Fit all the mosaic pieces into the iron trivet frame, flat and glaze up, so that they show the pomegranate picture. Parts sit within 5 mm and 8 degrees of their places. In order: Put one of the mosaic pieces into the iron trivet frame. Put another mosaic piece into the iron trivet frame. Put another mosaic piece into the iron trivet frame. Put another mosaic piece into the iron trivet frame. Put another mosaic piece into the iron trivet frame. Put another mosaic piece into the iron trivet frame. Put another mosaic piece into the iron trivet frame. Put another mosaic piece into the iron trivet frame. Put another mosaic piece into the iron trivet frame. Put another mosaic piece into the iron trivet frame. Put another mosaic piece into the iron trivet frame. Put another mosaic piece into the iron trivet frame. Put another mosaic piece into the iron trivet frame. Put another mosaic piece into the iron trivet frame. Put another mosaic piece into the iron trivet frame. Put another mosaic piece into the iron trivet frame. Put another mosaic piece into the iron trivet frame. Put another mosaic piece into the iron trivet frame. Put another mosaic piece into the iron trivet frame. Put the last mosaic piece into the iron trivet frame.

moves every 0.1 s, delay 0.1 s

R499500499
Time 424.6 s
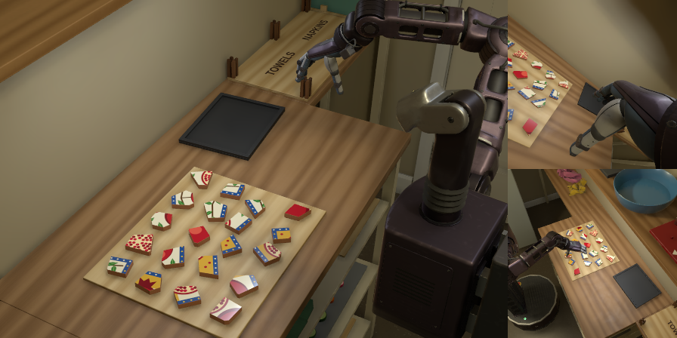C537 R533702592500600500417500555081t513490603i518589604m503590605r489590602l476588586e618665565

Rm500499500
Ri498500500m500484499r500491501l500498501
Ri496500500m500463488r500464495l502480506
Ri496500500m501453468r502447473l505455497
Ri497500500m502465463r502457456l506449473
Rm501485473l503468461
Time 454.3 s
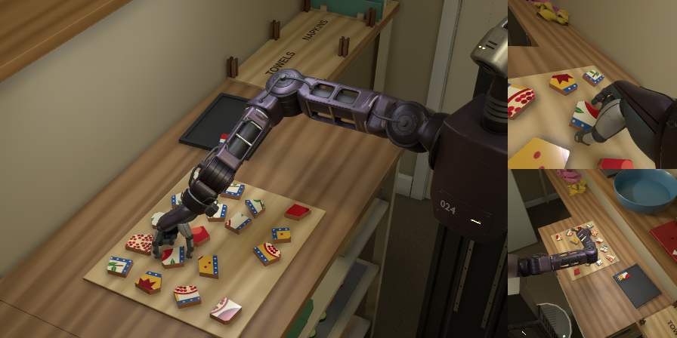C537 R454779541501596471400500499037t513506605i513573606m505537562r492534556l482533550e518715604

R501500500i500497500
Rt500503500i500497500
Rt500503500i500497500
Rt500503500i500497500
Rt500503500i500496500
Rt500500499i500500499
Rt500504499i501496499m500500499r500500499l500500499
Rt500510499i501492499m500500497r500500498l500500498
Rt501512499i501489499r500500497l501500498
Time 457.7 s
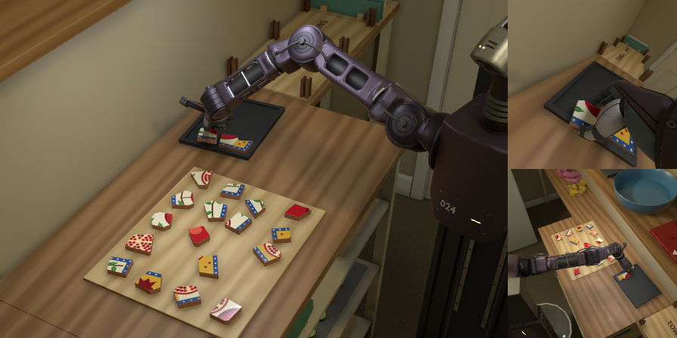C537 R469773650472595511536500593028t513513605i513567605m505538552r491535547l482535543e530695616

hold
hold
hold
hold
R502502497501500499500
R503504495
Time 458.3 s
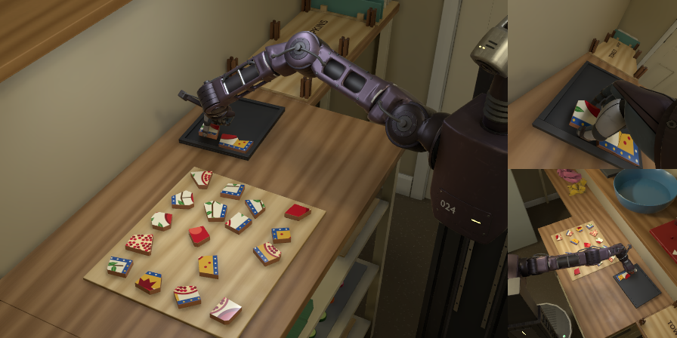C537 R469773655473595513544500590028t513513605i513567605m505538552r491535547l482535543e529697616

R503506495
R502505497
R501506499
R501506499
R501506499
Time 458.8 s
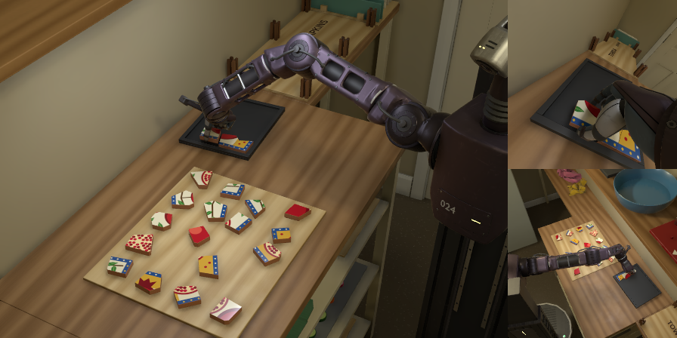C537 R470776654474596514544499590028t513513605i513567605m505538552r491535547l482535543e528698615

R501505498
R501503498
R502501497
R502501497
R502501497
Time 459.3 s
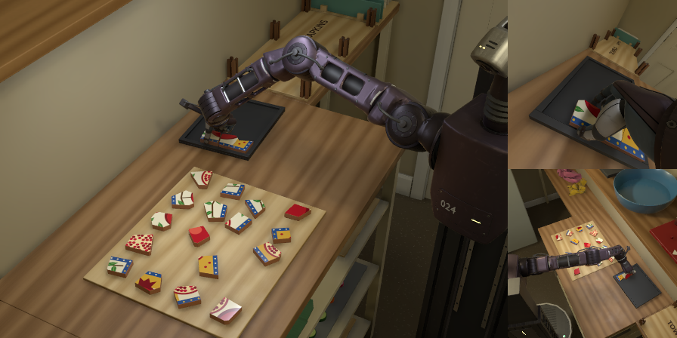C537 R471778654474596514544499590028t514513605i513568605m505538552r491535547l482535543e528699615

R501501497
hold
hold
R500501497500499500500
R501501497500497500500t499509499i501490499r500501500
R501501497t499503500i500497500
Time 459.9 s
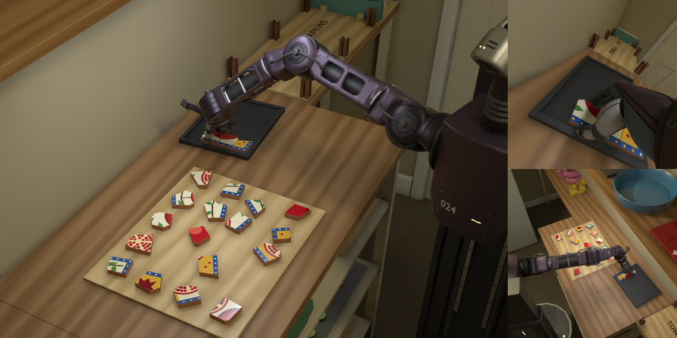C537 R471778653473595513544500590027t515513605i513568606m505538552r491535547l482535543e528699615

Rt500499500i500501500r500499500
Rt499497500i500503500r500499500
Rt499496500i500503500
Rt499496500
R500500498t499496500
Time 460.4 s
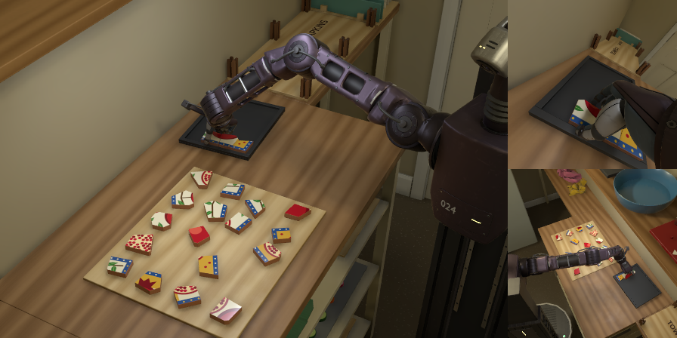C537 R471778653473595513542500591030t516512605i513571606m505538552r492535547l482535543e528698615

R500498498t499496500i500499500
R500494498t499496500
R500489499
R500485498500499500500t499496500i500502500m500499502r500500501l500500501
R499484491500494499500i500503500m500499505l501498502
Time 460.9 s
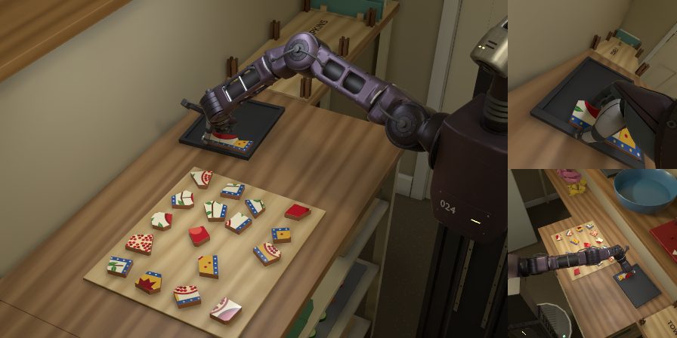C537 R471777653473596513542500591035t515507605i513571606m505538552r492535547l482535543e529697616

R497485482500488499500t498498500m500500506r500499505l500499504
R494488470499480498500m500500505r500499504l500499503
R492491460499473497500m500500505
R490495451499467497500r500500502l500500501
R489498447500464497500l500500501
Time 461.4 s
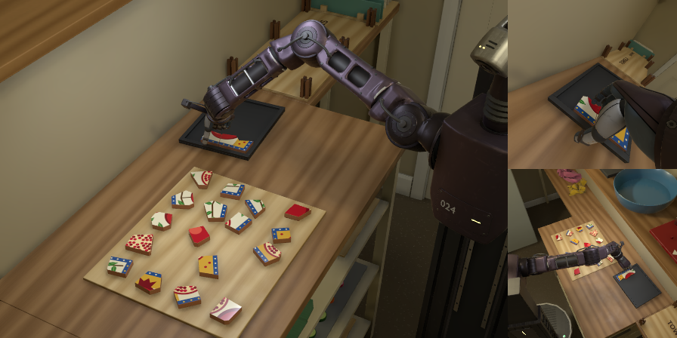C537 R469771643474596506520500598039t513504605i513574606m505537560r492534552l482533547e532691617

R488500445500463496500m500500501r500500502l500500501
R488500446500463496500r500500502l500500501
R488500445500463497500l501500501
R488499445501463497500l501500501
R487499444501462497500r500500501l500500501
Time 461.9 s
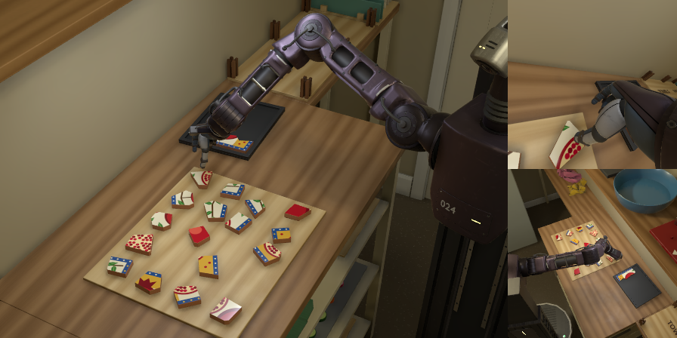C537 R463770617481598492460500592039t513504605i513574606m505537562r492534555l482533548e533687617

R488500445502462497500l500500501
R488500446502463498500l500500501
R488500445502463498500
R488500445502463498500
R488500444503463499500
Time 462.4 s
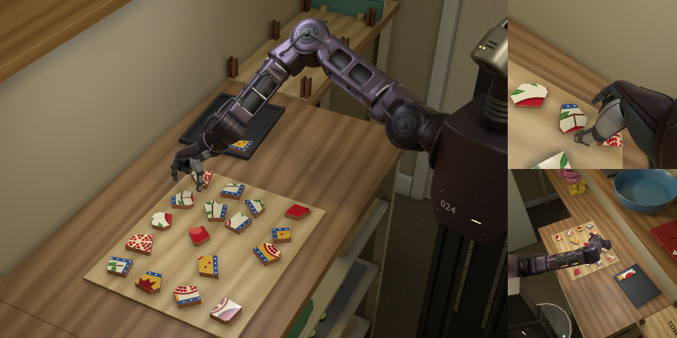C537 R458770591492599487414500551039t513504605i513574606m505537562r492534556l482533550e530691615

R488499444503463500500
R488499444503463500500
R488499445503462500500
R488500444504462501500
R489500445504463501500
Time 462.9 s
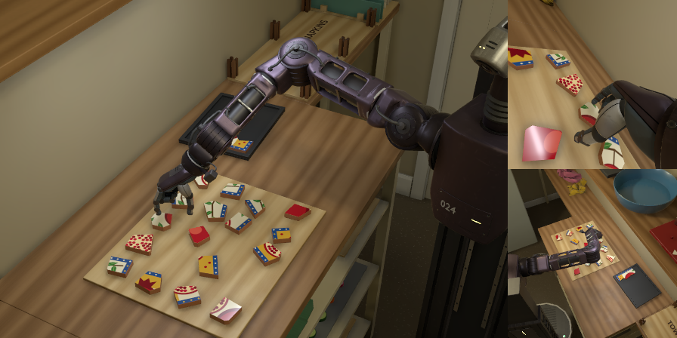C537 R451770562502600491401501485039t513504605i513574606m505537562r492534556l482533550e521705609

R489500444503463502500
R489501444503462502500
R489503445503462503500e479538458
R490506448503464503500e479531452
R491507452502467503500
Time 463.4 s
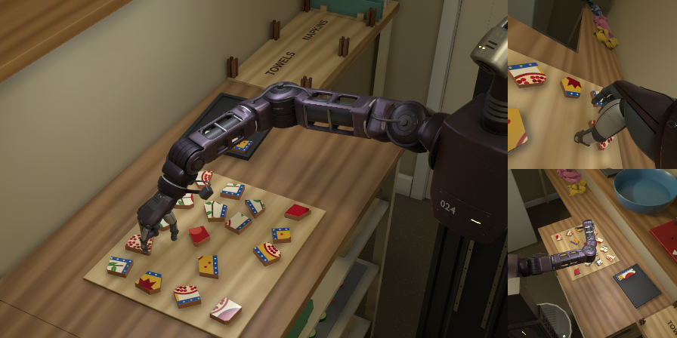C537 R446771538503600497423501436039t513504605i513574606m505537562r492534556l482533550e514721597

R494508461502474502500
R496508472501481502500
R498505486501490502500
hold
R501499500500499501500
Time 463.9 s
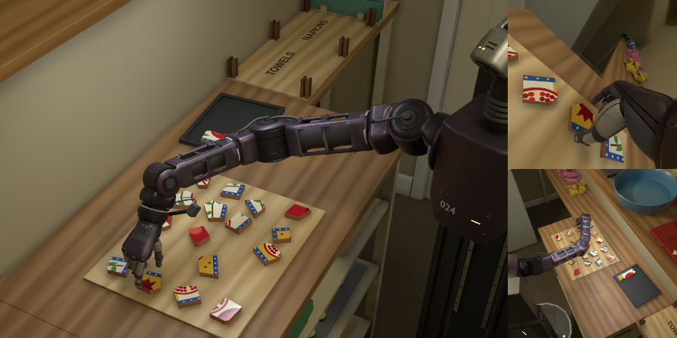C537 R443775521501600500454501411039t513504605i513574606m505537562r492534556l482533550e508729578

hold
hold
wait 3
R502499501
hold
hold
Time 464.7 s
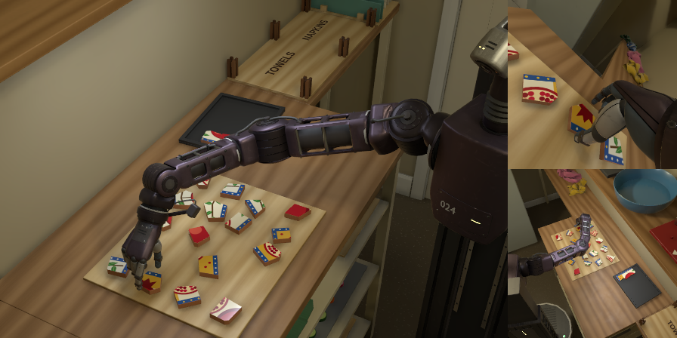C537 R443775521500600500455500411039t513504605i513574606m505537562r492534556l482533550e508729578

hold
R502502500
R503506501
R503509501
R502509500
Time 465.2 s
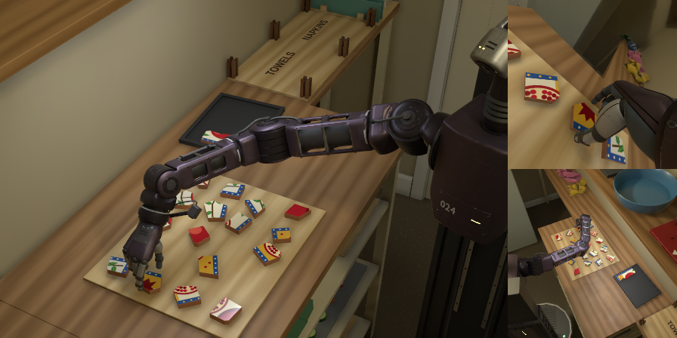C537 R444777522500600500455500411039t513504605i513574606m505537562r492534556l482533550e508730578

R501506499
R501503499t500503500i500496500
R501501500
Ri500496500
Rt500502500i500496500
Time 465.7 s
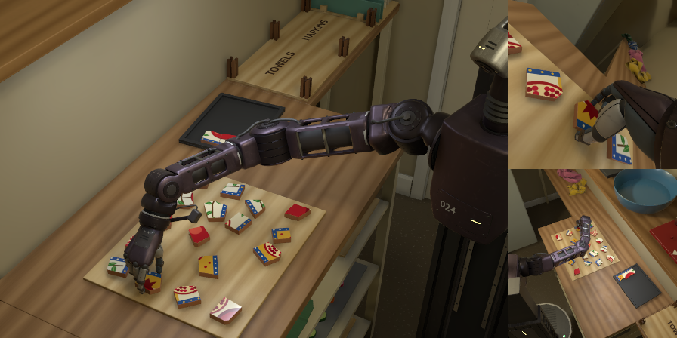C537 R443779522500600500455500411034t513507605i513570606m505537562r492534556l482533550e508731578

Rt500502500i500496500
Rt500503500i500496500
Rt500503500i500495500
Rt500499500i500498500
Rt500504499i500495499r500500499
Rt500510499i501490498m500500497r500500497l500500498
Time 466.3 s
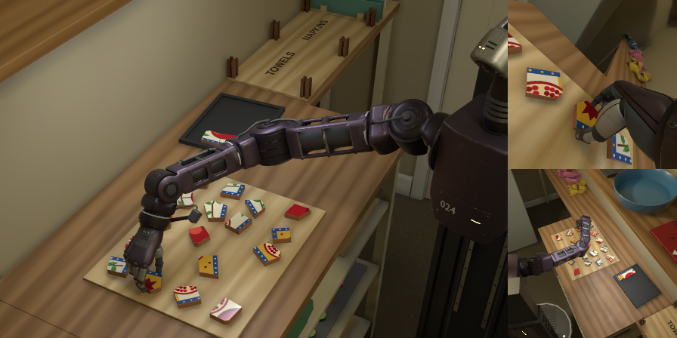C537 R443779522500600500455500411032t513507605i513566606m505537562r492534556l482533550e508731578

Rt500513499i501489498l501500498
R502495500
R502490500t501514499i501488499m500500497r500500498l501501498
R501484500r500500498l500500498
R501482501500501500500i501487498m500500497r500500498l500500498
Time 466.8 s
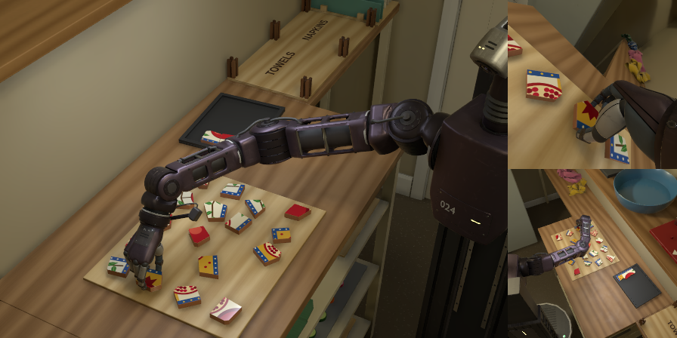C537 R444777522500600500455500411029t513509605i513565605m505537558r492534552l483534547e508731578

R505485509500504500500
R510490521500508500500m500500498r500500498l500500498
R515494538500513500500
R520496551500517500500m500500498r500501498l500501498
R524497560500521500500
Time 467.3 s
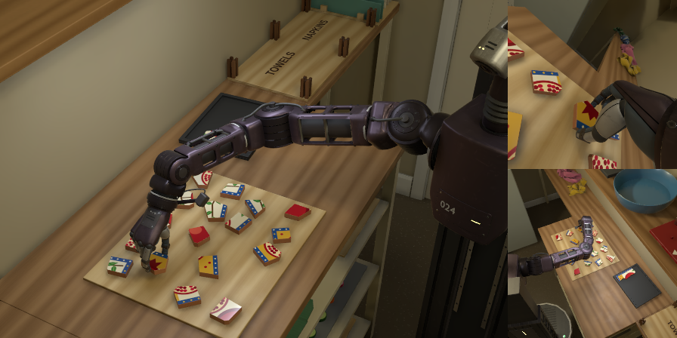C537 R447772531500600500444500417029t513509605i512565605m505537555r492534549l482533544e511726588

R527498564500522500500
R527498565500523500500m500501499r500501499l500501499
R527499566500524500500e528434528
R526499566500524500500
R526499566500524500500
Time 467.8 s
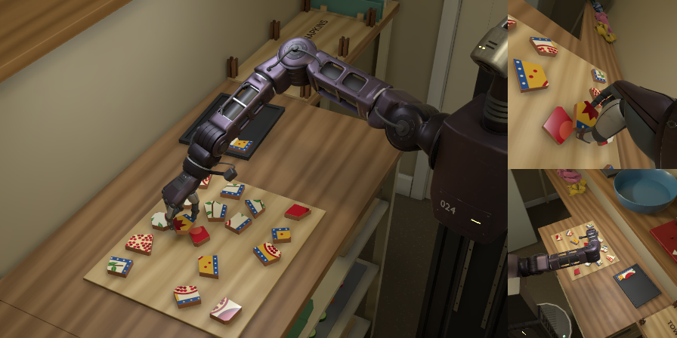C537 R459771562499600500418500443030t513509605i512565605m505538553r492535548l482535543e524699611

R526499567500524499500r499501499
R527499566500524499500
R527499566500524499500
R527500565500524500500
R526500566500524500500
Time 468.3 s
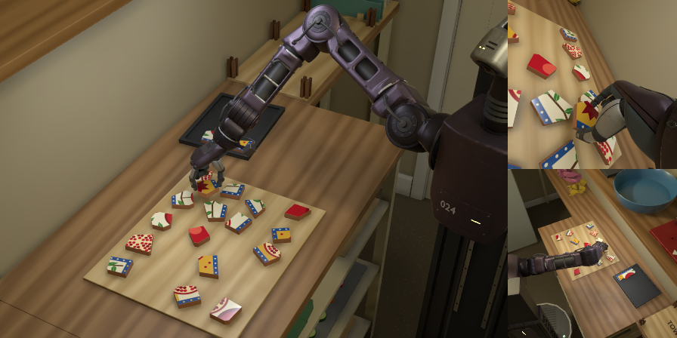C537 R471771595500600500402500479030t513509605i512565605m505538553r491536547l482535543e538683619

R526500565500524500500
R526500566501524499500
R526500565501524499500
R526500566501523499500
R525501565501523500500
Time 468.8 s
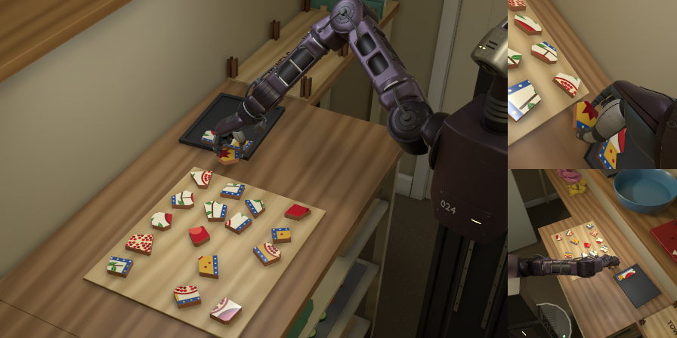C537 R483771627500600500402500519030t513509605i512565605m505538553r491536547l482535543e554682626

R524502561501522500500
R522503556501521500500
R518503544500516500500
R512502532500512500500
R506501516
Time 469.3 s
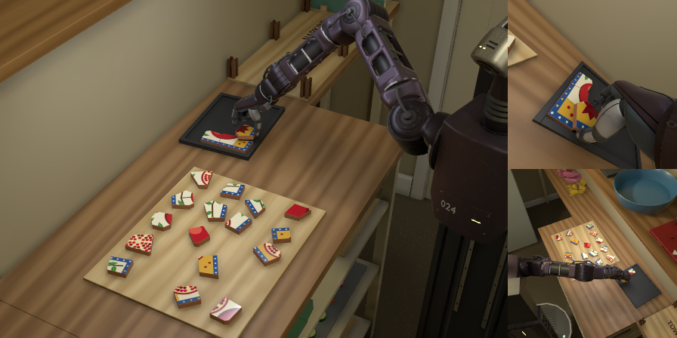C537 R494773654500600499413500549030t513509605i512565605m505538553r491536547l482535543e560682628

R502500505501503500500
hold
hold
hold
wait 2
R499500497
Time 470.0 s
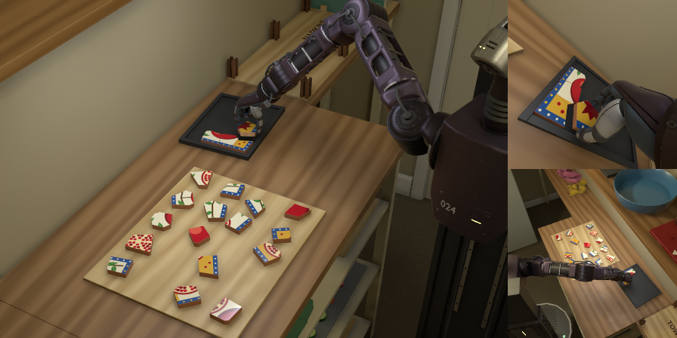C537 R494773657500600500415500553030t513509605i512565605m505538553r491536547l482535543e560682628

R499500496
hold
hold
hold
R500501500500501500500t500513499
R499503501
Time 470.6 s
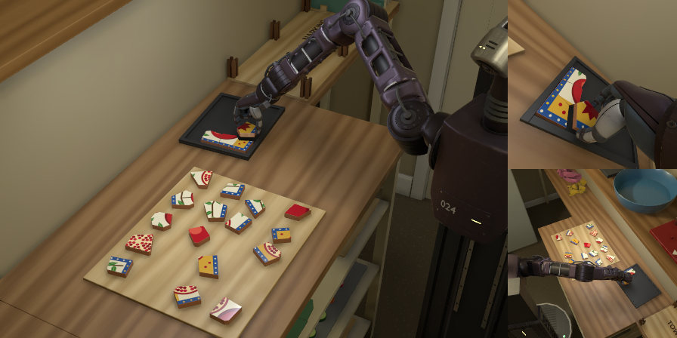C537 R494773657500600500415500553030t513509605i512565605m505538553r491536547l482535543e560682628

R499505500500501499500
R500506499
R500506498
R500507498
R500506498
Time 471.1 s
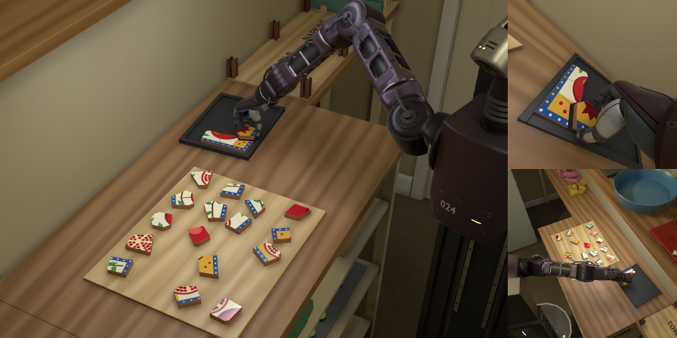C537 R494776657501600500416501554030t512509605i512565605m505538553r491536547l482535543e558684629

R500505498
R500503496
R500501494
R501500494
R501500495
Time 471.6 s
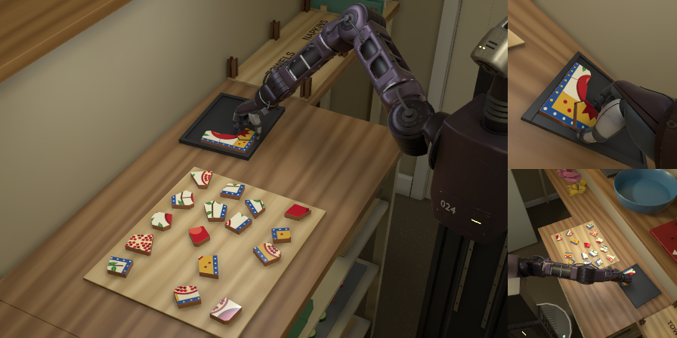C537 R494778656501600500416501554030t512509605i512565605m505538553r491536547l482535543e560687630

hold
hold
hold
R500499498501500501500
R499500498t500510499i501491499
Rt500503500i500497500
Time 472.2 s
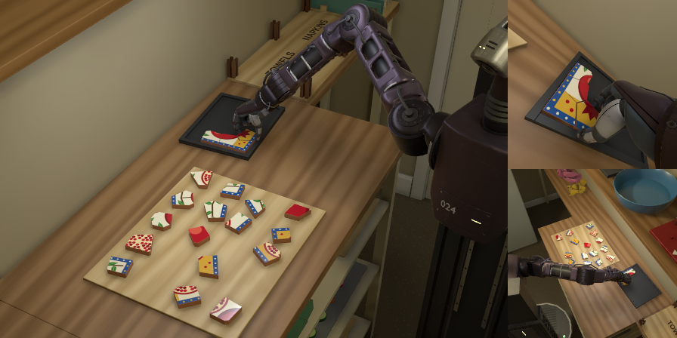C537 R494778655500600500416500554030t512509605i513565605m505538553r491536547l482535543e560688630

Rt500499500i500501500
Rt500497500i500503500
Rt500496500i500503500
hold
Rt501497500
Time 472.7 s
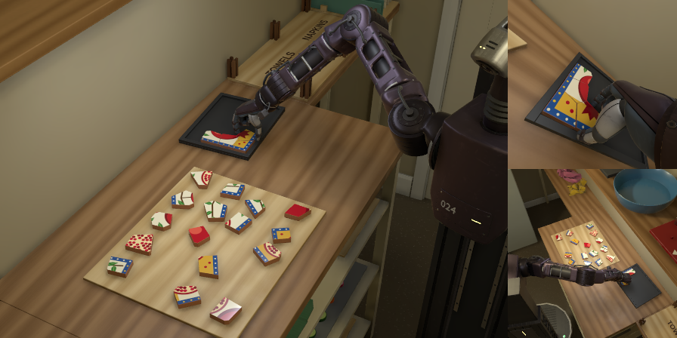C537 R493778655500600500416500554034t512506605i512569606m505538553r491536547l482535543e561688631

Rt501497500
R500499498t501497500
R500497498
R500493499
R501489499t500503500i500503500m500499504r500500503l500499503
R500486497t500504500i500502500m500499509r500498509l501498507
R498484488500499500500t500504500
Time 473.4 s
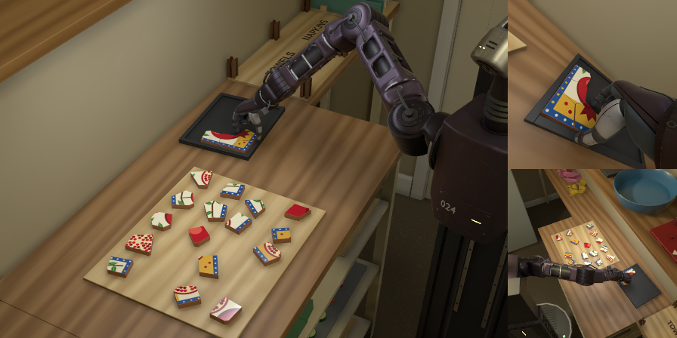C537 R494776655500600500416499554037t513505605i512570606m505537555r491536549l482534544e561685630

R496485477500497500500i500495500r500499505
R494488462500494500500t500499500i500501500m500500502
R493491450500492500500t500505500i501496500
R490495439500491500500t500501500i500502500
R489498434500490500500
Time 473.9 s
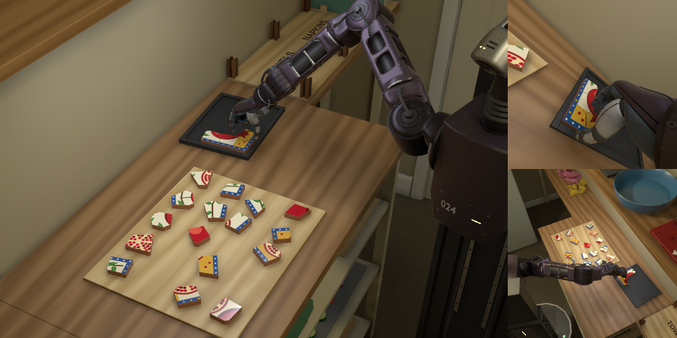C537 R492770643500600501412500548033t513507605i512569606m505537562r491534555l482533550e564682629

R488500432500489500500
R489500432500489500500
R489500431500489500500
R489500432500490500500
R488500433499490500500
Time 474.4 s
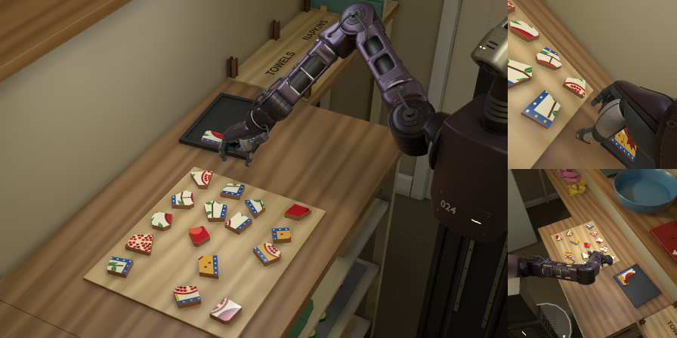C537 R486770608500600501405499531032t513508605i512570606m505537562r491534555l482533550e555688629

R488501433499490500500
R489501432500489500500
R489500432500489500500
R489500432500489500500
R489500432500490500500
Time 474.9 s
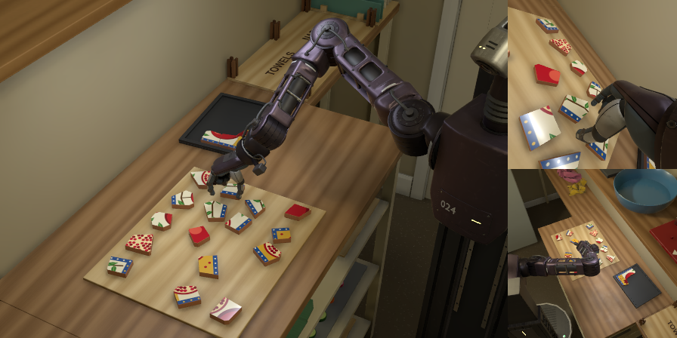C537 R481770579499600501401499515033t513508605i512570606m505537562r491534555l482533550e541695624

R489502432500490500500
R489503433500490500500
R490506436500490500500
R491507442500491500500
R493508454500493500500
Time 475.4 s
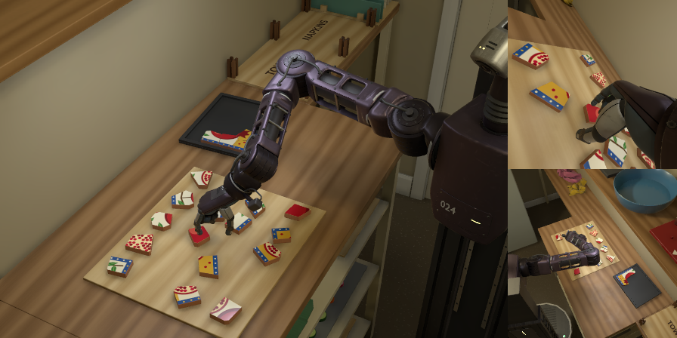C537 R475771547500600501400500499033t513508605i512570606m505537562r491534555l482533550e521708609

R495508467499495500500
R498505482499497501500
R500502493
hold
hold
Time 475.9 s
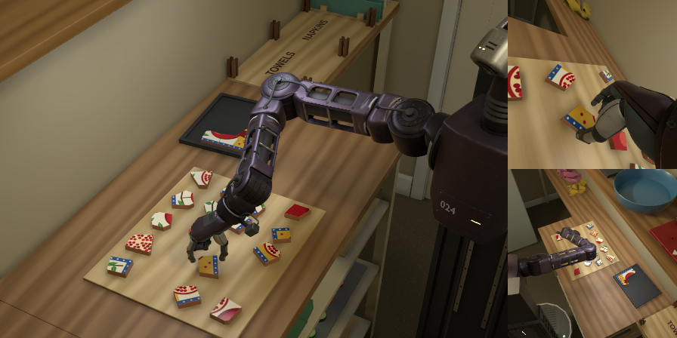C537 R473774533500600500400500491033t513508605i512570606m505537562r491534555l482533550e514715599

hold
hold
R501499501
hold
R501499501
hold
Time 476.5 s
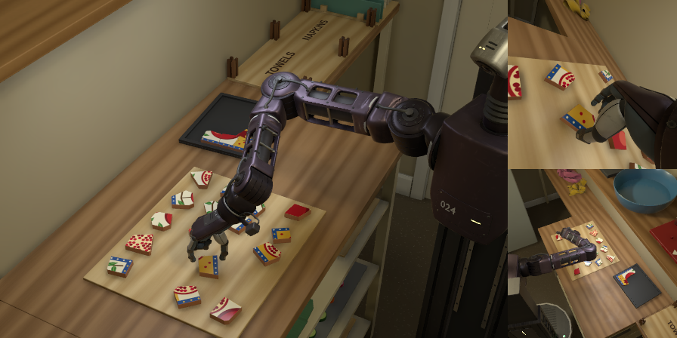C537 R473774534499600500400499491033t513508605i512570606m505537562r491534555l482533550e515715600

R501500500
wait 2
R501503499
R502508499500499499500
R502511499
R501510499
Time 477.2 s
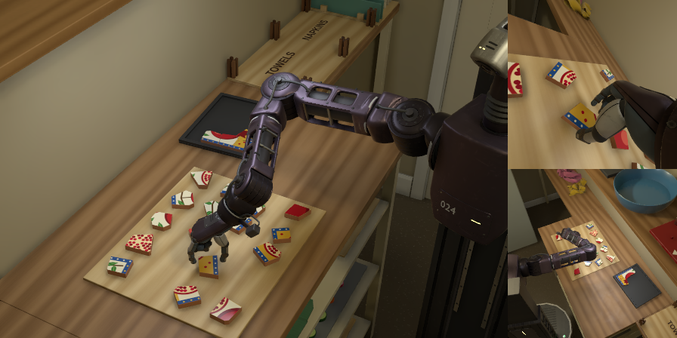C537 R473776534500600500400500490033t513508605i512570606m505537562r491534555l482533550e515715600

R501507499
R501504500t500504500i500497500
hold
Rt500504500i500496500
Rt500504500i500495500
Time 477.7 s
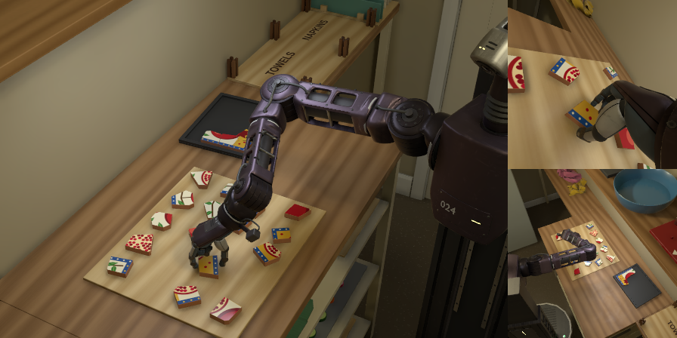C537 R474779534500600500400500490028t513512605i512567606m505537562r491534555l482533550e514716599

Rt500504500i500494500
Rt500504500i500494500
Rt500502499i501497499
Rt500507499i501493499m500500499r500500499l500500499
Rt501512498i502488498m500500497r500500497l500500498
Rt501513498i501488498
Rt501514498i501487498m500500497l501500498
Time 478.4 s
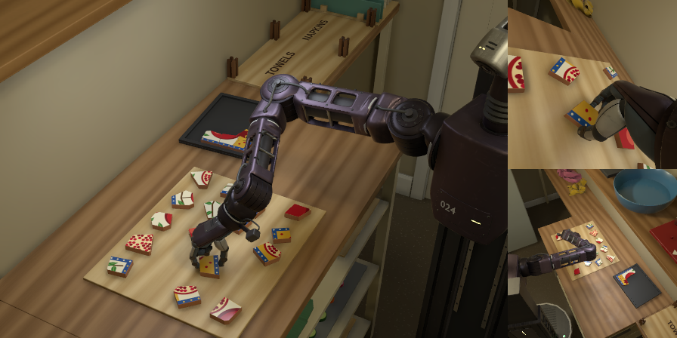C537 R474779534500600500400500490024t513514604i513563606m505537561r491534554l482533549e514716599

R501496499m500500497r500500498l501500498
R500492499t501513498r500500498
R500486499i501487497m500500497r500500498l500500498
R501482501
R501481508500502500500m500500498r500500498l500500498
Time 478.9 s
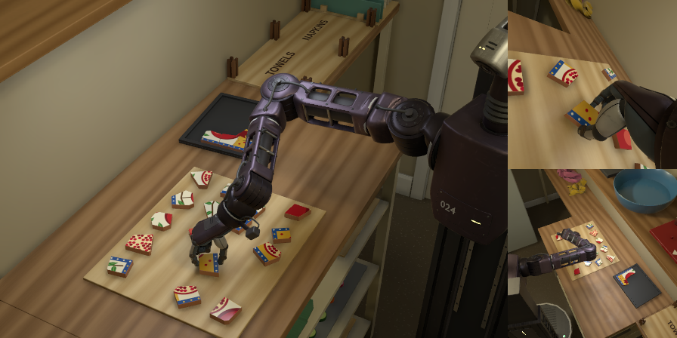C537 R473777534500600500400500490023t513514604i512563606m505537557r492534551l482533546e515715600

R501484518500504500500m500500498r500501498
R500490534500506500500
R499495546500508500500
R499499557500510500500m500501499r500501498l500501499
R499499561501511500500e529480531
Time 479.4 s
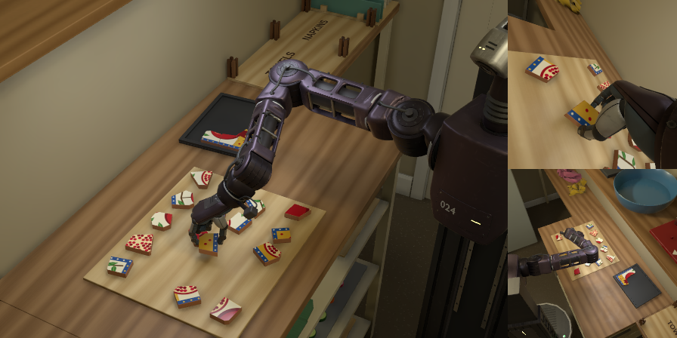C537 R473771545500600500400500497023t513514605i512563605m505537554r492535549l482533544e520709608

R499499564501511500500
R499499563500511500500
R498500564500511500500
R498499563500511500500
R498499564501512500500
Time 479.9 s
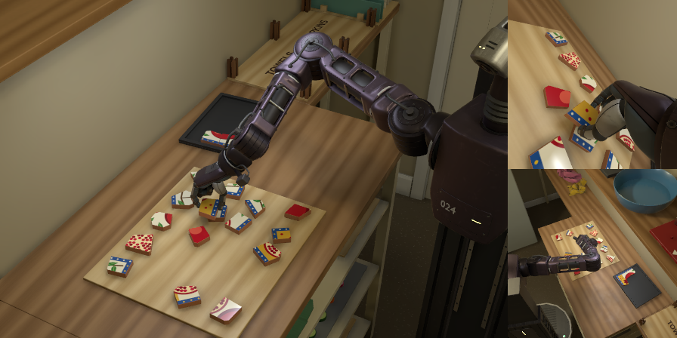C537 R472771578500600500401500517023t513514605i512563605m505538553r492535547l482534543e537698622

R499499563501512500500
R499499560501511500500e521491510
R499499555500510500500
R499499544500508500500
R499499533501506500500
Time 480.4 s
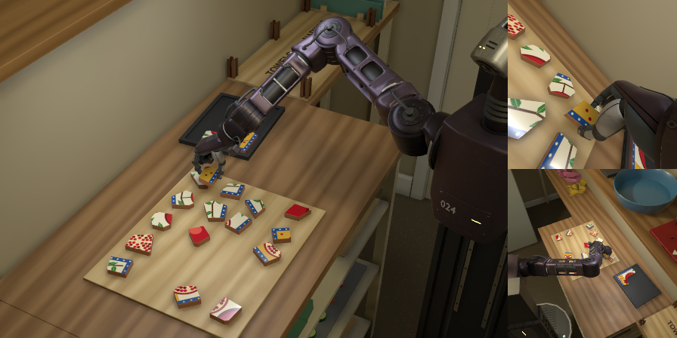C537 R471770605501600500406501533023t513514605i512563605m505538553r492535547l482534543e545694626

R500499517501503500500
R500499506
hold
hold
hold
hold
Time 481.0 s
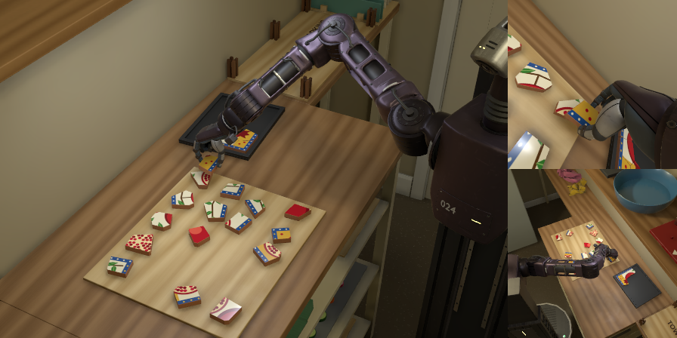C537 R471770614501600500408500538023t513514605i512563605m505538553r492535547l482534543e547692627

hold
R500500497t499513498i502487498r500501500l500501500
hold
hold
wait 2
Rt502513498 B494498500
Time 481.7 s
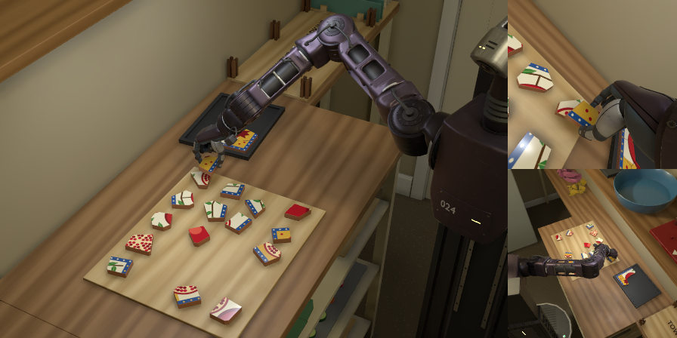C537 R471770614501600500408500538023t511515604i513563606m505538553r492536547l482535543e547692627

B484495500
B470491501
B458488501
B448485501
B442483500
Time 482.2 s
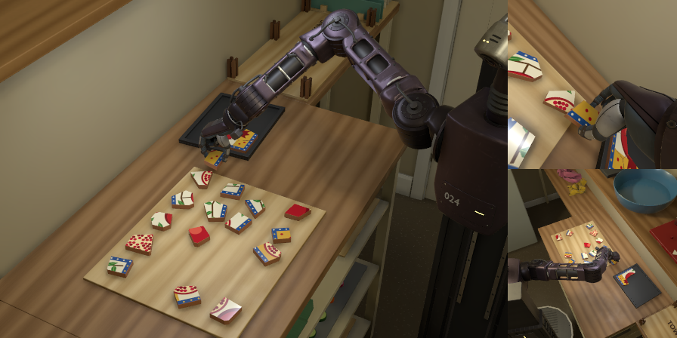C537 R477771625501600501408501538023t512514605i513563606m505538553r492536547l482535543e555692641

B438482500
B437482501
B439482501
B444483501
B452486500
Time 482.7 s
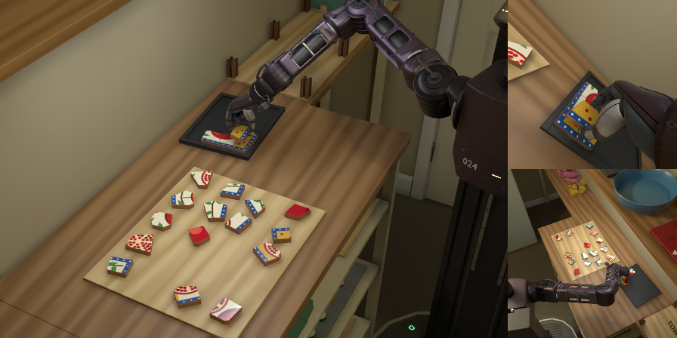C537 R491770651501600500407500538023t512514605i513563606m505538553r492536547l482535543e567692664

B462489500
B473492500
B487496501
hold
hold
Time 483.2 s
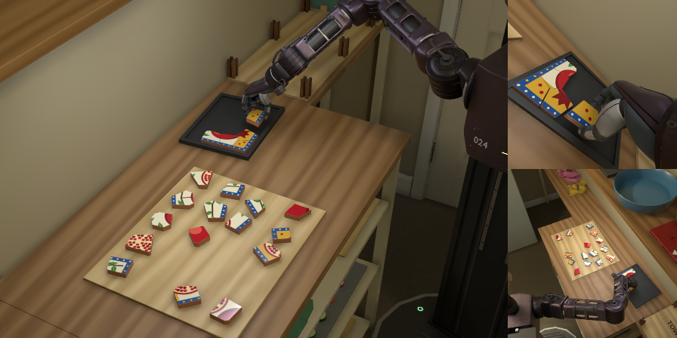C537 R500770668500600500407500538023t512514605i513563606m505538553r492536547l482535543e576693681

hold
hold
hold
hold
hold
